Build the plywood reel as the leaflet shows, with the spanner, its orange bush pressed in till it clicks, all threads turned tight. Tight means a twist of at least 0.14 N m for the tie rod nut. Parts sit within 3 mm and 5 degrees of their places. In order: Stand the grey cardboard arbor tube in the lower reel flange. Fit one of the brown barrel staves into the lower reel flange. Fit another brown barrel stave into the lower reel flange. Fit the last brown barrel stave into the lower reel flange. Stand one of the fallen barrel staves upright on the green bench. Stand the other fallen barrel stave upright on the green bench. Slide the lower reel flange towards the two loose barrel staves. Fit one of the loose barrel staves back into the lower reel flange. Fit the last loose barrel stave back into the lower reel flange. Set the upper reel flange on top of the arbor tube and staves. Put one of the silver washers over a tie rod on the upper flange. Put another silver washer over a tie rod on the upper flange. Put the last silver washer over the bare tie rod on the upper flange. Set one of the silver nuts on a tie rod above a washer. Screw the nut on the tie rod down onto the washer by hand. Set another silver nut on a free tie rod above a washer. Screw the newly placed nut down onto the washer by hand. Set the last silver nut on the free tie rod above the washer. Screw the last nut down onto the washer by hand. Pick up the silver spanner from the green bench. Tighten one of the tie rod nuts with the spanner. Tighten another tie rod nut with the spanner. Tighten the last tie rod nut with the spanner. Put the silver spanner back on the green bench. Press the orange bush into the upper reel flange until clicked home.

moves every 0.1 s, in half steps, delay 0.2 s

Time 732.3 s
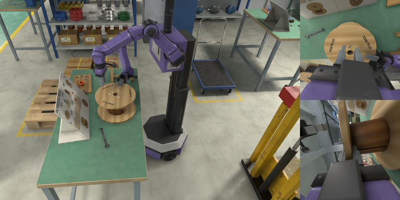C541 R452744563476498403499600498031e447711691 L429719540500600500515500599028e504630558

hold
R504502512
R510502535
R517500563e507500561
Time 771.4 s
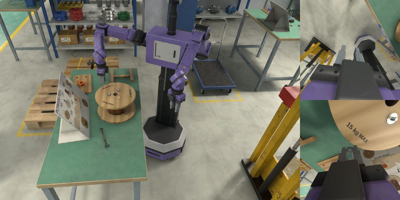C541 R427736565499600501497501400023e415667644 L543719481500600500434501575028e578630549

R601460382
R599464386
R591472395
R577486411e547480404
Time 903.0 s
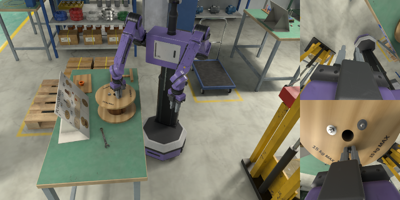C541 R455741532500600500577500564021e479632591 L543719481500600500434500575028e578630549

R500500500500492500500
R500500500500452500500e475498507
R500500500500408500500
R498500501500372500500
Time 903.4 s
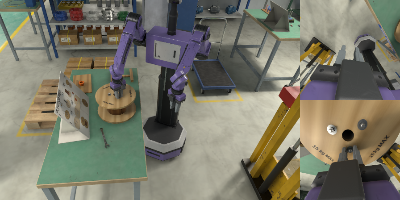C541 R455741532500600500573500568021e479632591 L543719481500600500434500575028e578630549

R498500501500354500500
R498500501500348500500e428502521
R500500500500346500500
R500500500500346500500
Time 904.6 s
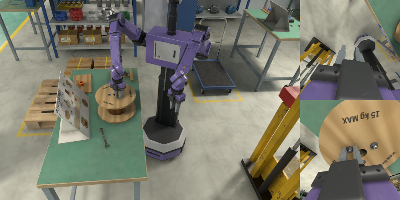C541 R455742532500600500406500535021e452636599 L543719481500600500434500575028e578630549

R501500502500500500497
hold
R500500500500500500497
R500500500
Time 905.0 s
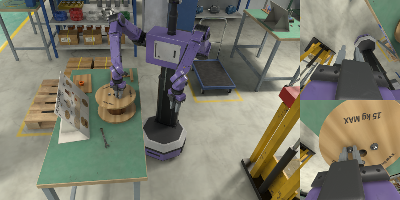C541 R455742532500600500406500534018e451636599 L543719481500600500434500575028e578630549

R500500500500500500497
hold
R498500501500500500497
hold
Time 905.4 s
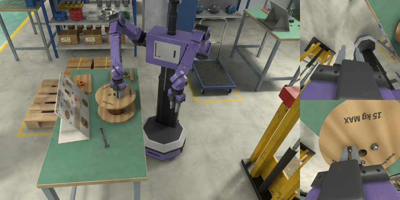C541 R455742532500600500406500534013e451636599 L543719481500600500434500575028e578630549

R498500501500506500500
R498500501500540500500
R498500501500578500500
R500500500500610500500e550482486
R500500500501624502500
R500500500501630502500
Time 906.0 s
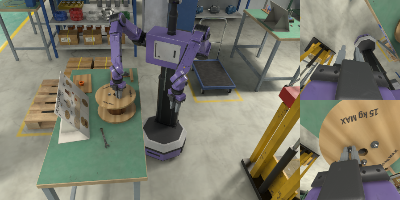C541 R455742532500600500416500555012e456634598 L543719481500600500434500575028e578630549

R500500500500624503500
R498500501498592501507
R498500501498554501507
R498500501500522500507
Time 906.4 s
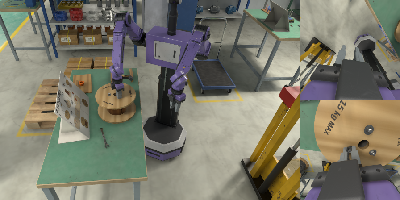C541 R455742532500600500470500595014e465632595 L543719481500600500434500575028e578631549

hold
hold
hold
hold
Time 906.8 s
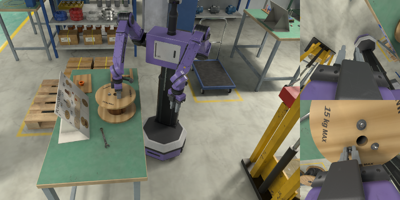C541 R455742532500600500485500599014e466632595 L543719481500600500434500575028e578631549

hold
R498500501500500500510
R498500501500500500508
R500498500
hold
R502490499
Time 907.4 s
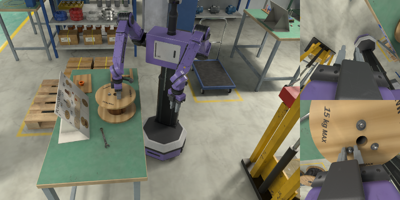C541 R455742533500600500485500599022e466632595 L543719481500600500434500575028e578631549

R502474499
R500456500e497482522
R500440500
R500436503
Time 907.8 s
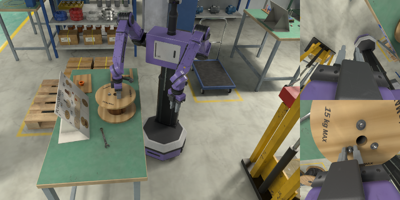C541 R455739532500600500485500599022e467631596 L543719481500600500434500575028e578631549

R501444502
R500460500
hold
hold
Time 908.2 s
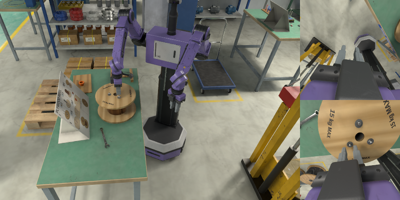C541 R455730533500600500485500599022e467627601 L543719481500600500434500575028e578630549

hold
hold
hold
hold
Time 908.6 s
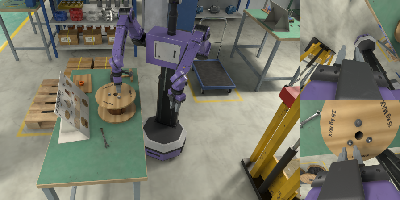C541 R455729532500600500485500599022e467627601 L543719481500600500434500575028e578630549

hold
R501502502
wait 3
B500500501
B500500509
B500500525
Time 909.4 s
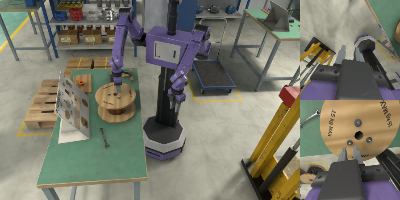C541 R455729533500600500485500599022e467627601 L543719481500600500434500575028e578630549

R502500499 L503500500 B500500543
L507500499 B500500557
R508498497 B500500566
L507500499 B500500569
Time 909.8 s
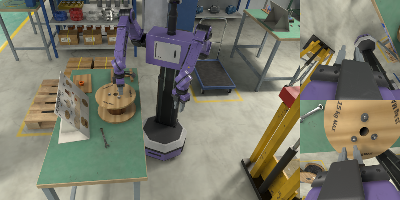C541 R463729525500600500476500597022e471627592 L555719481501600500428501569028e587630553

B500500567
B500500559
B500500547
L496500501 B500500531
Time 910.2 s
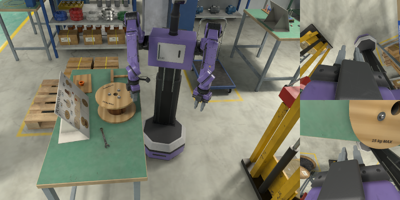C541 R487729510500600500458500591022e480627578 L586719485500600500416500554028e602630562

R496500501 B501500514
R494502502 L492500499 B508500503
R493502501 B521500499
B537500499
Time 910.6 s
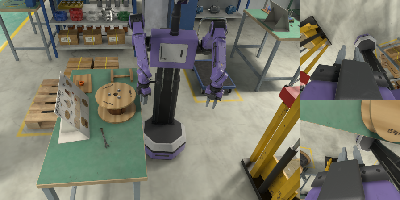C541 R497729505500600500451500587022e484627573 L598719488500600500412500547028e606630564

L500506487 B549500499
B556500499
B558500499
B556500499
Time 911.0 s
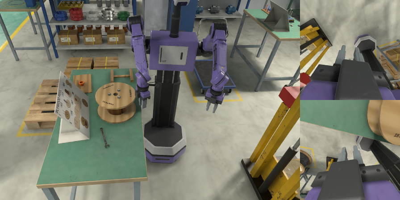C541 R496729490500600500451500587022e483627554 L596719472500600499412501547028e605630545

B548500499
B535500500
B519500500
B506500498
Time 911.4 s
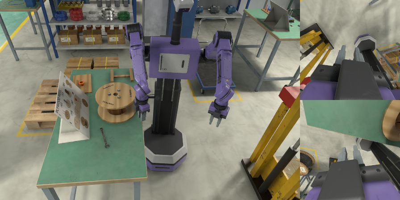C541 R494729467500600500451500587022e482627534 L595720449500600500412500547028e604631525

B500500493
R500494510 B499500485
B500500475
B500500465
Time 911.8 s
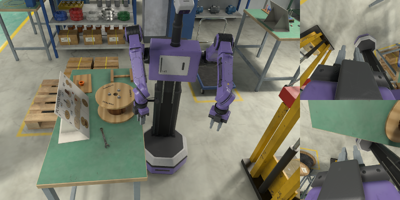C541 R493729465500600500452500588022e481627534 L593719447500600500413500549028e602630522

R496504495 L495504494 B500500457
R496500501 B500500449
B500500442
L497496505 B500500436
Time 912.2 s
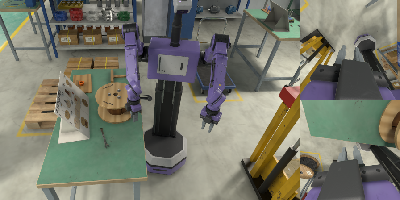C541 R477729473500600500464500593022e474627543 L574720441500600500419500559028e594631516

B500500431
R497502500500502500500 B500500426
B500500421
R498500501 B500500418
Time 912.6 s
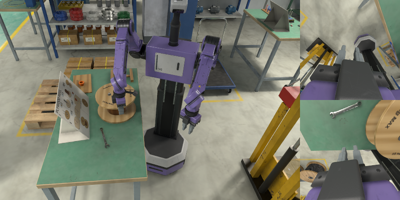C541 R458729487500600500480500598022e466627558 L548719440500600500431500572028e578631509

B500500416
L500498503 B500500415
B500500414
B500500415
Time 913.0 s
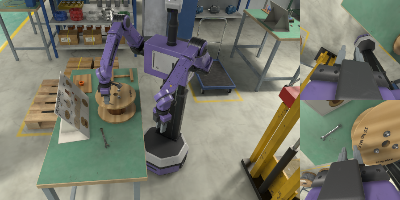C541 R433729515500600500508500600022e460627579 L507719445500600500453500588028e556631504

B500500416
B500500419
B500500423
B500500428
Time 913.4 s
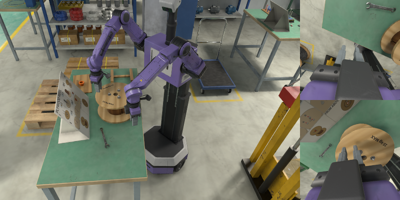C541 R419729542500600500529500596022e460627601 L476719457500600500473500596028e535631505

L502500499 B500500433
B500500439
B501500446
R502500499 L502500499 B501500454
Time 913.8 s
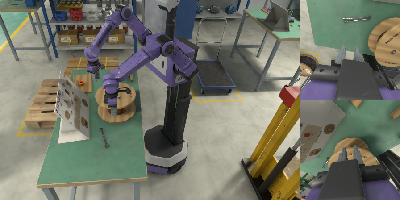C541 R411729572500600500550500587022e463627618 L447719477500600500495500600028e518631509

R500500497 B500500461
L503500498 B499500470
R503498498 B500500479
R503498498 B500500488
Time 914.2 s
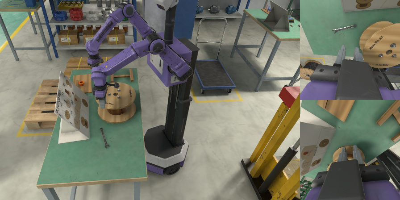C541 R409729587500600500559500581022e467627628 L435720489500600500506500600028e508631513

R502500496500498500500 L502500496
R499500496
hold
hold
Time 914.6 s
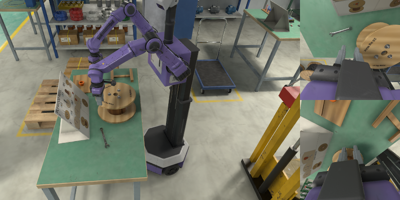C541 R409729591500600500561500579022e467627630 L433719492500600500509500600028e507630514

hold
R498486507500500500518 L500498497500508500500
R492474516 L501502492500518500500
R481470541 L501528479500534500500
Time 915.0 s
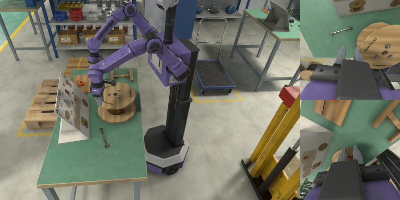C541 R409729591500600500561500579022e467627630 L433719492500600500509500600028e507630514

R469476568 L501560469500548500500
R457486590 L501594459500564500500
R449496604 L501616453500578500500
R453504598 L502628450500588500500
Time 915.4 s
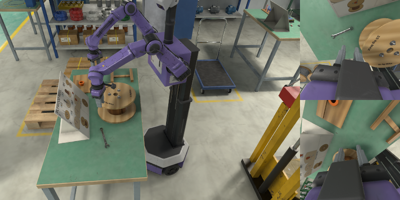C541 R405724599500600500561500579040e467626635 L433726488500600500532500595028e505634508

R460512585 L502632448500592500500
R475520558 L503632446500590500500
R485526535 L503630446498586501500
R494522515 L504624453500572503500
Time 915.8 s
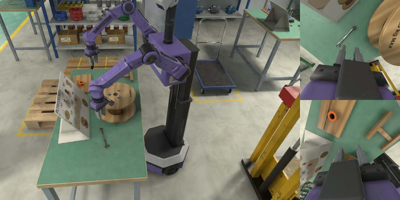C541 R399725612500600500561500579040e464627642 L433744481501600500567500574028e501645497

L503614465500556503500
L501592479498536501500
L501566489
L500538497
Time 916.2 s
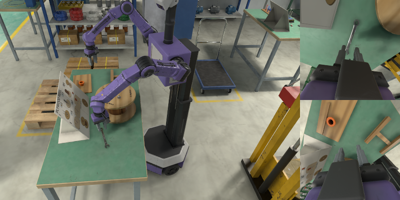C541 R397728615500600500561500579040e463628642 L434763474500600500590500543028e498658490

hold
L501508502
hold
hold
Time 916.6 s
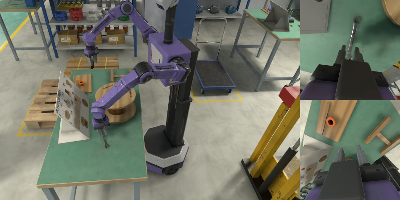C541 R398729615500600500561500579040e463628642 L434769473500600499592500538028e496661490

hold
hold
L501518504503500500500
L505538509503502500500
L505550509
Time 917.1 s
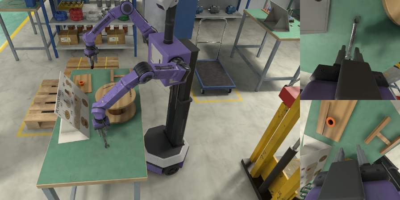C541 R398729615500600500561500579040e463628642 L434770473500600500592500538028e496661490

L502548506
L500538503
L501528502
hold
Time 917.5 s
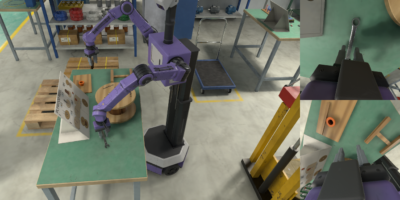C541 R398729615500600500561500579040e463628642 L434777474500600501593500538028e495666489

hold
hold
hold
L500500500500500500472
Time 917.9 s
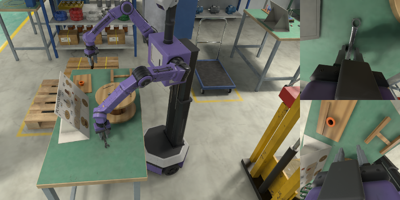C541 R398729615500600500561500579040e463628642 L434779474500600501593500537028e494668489

hold
hold
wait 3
L500478500
L500452500
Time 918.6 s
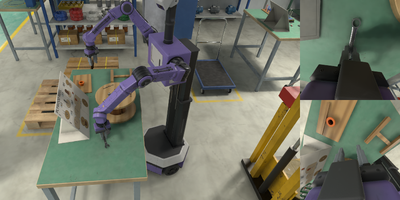C541 R398729615500600500561500579040e463628642 L434779474500600501593500537013e494668489

L497416505
L491392515500498500500
L477380536
L463382557500496500500
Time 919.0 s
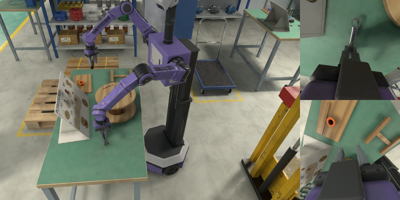C541 R398729615500600500561500579040e463628642 L433767475499600500593501538013e496660490

L446398581
L435416598500496497500
L427434611500496497500
L426444620500494500500
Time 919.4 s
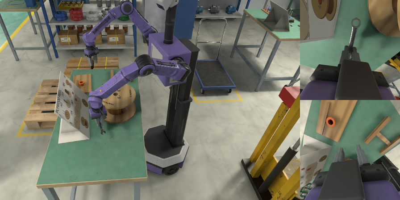C541 R398728615500600500561500579040e463628642 L427753485499600500592500540013e496652497

L435448628500494500500
L446450632501494502500
L461448638501494502500
L478448640500494500500
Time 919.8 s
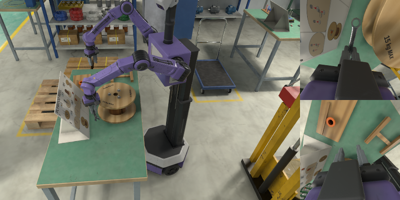C541 R397729615500600500561500579040e463628642 L415743507500600500590500543013e491652508

L496448641500494500500
L514450640
L531452639502496499500
L541454636502496499500e526452556
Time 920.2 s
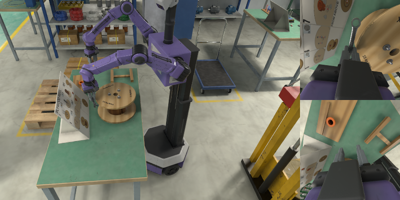C541 R397729615500600500561500579040e463628642 L413736526500600500589500545013e491648520

L549458632502494499500e528456545
L549468627e524468530
L544494608500496500500e512484518
L535522582e498504507
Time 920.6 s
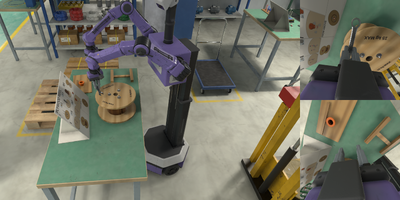C541 R398729615500600500561500579040e463628642 L420729547500600500588500548013e495641528

L522540554e490514503
L512546531502498499500
L506532513
L502518506
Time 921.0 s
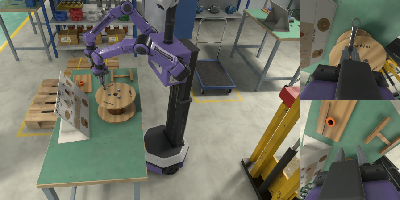C541 R397729615500600500561500579040e463628642 L424735559500600500587500549013e494642529

hold
hold
hold
hold
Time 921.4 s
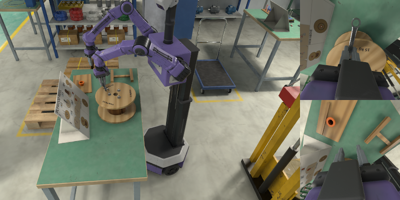C541 R398728615500600500561500579040e463628642 L424736559500600501587500549013e493643529

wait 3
L503512498e495506491
L502526496e494512482
L503532495e489516483
L502530496501500502500e493512488
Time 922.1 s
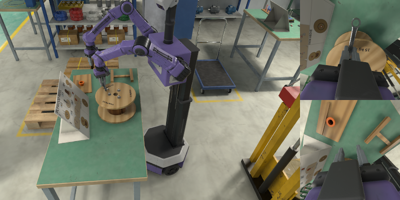C541 R398728615500600500561500579040e463628642 L424737559500600500587500549013e493644528

R500500500 L503518498e497506492
L503510498
L509502495
L514500489
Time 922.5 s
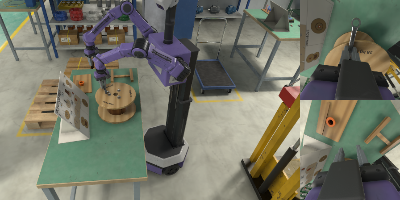C541 R397729615500600500561500579040e463628642 L425741558499600501587500549013e492646527

L516500485
L519500485500504500500
L521498491500514500500
L523498500500528500500
